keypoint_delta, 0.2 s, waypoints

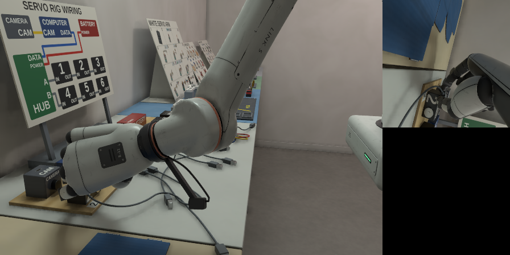R -206 287 595, -46 51 73, -84 0 -54, 0, tips 26 55 175, 31 86 178, 8 53 98, -14 52 85, -30 52 80. Base. Camera 344, 0 28 96, 100 -1 0

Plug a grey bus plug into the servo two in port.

R499500500500499500500499500t496519493i499487496m500500500r500499501l501500500 B500500500
